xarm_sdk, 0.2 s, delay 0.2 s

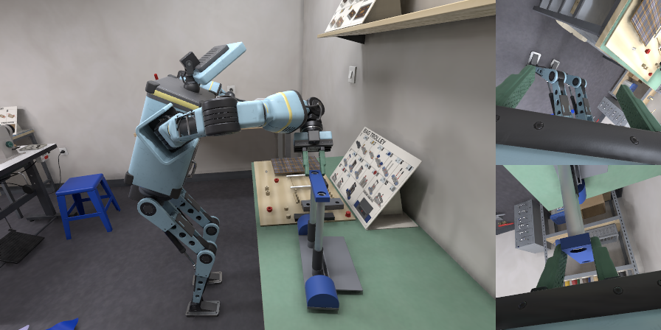R 525 -501 1071, -8 -72 -69, 99 -12 0, 33. L 276 481 957, 20 -55 -81, 29 -76 58, 110. Base. Camera 333 -1171 1403, 0 91 -40, 100 -3 -7
right.set_servo_cartesian([525.4, -501.0, 1071.2, -180.0, 46.2, 83.3])
right.set_gripper_position(259)
left.set_servo_cartesian([275.9, 481.1, 957.5, 144.3, 0.4, 20.6])
left.set_gripper_position(850)
base.move(0.0, 0.0, 0.0)

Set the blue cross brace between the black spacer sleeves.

right.set_servo_cartesian([524.9, -500.8, 1060.0, -180.1, 46.4, 83.3])
right.set_gripper_position(182)
left.set_servo_cartesian([275.6, 481.1, 957.6, 144.3, 0.4, 20.6])
base.move(-0.1, 0.1, 0.0)
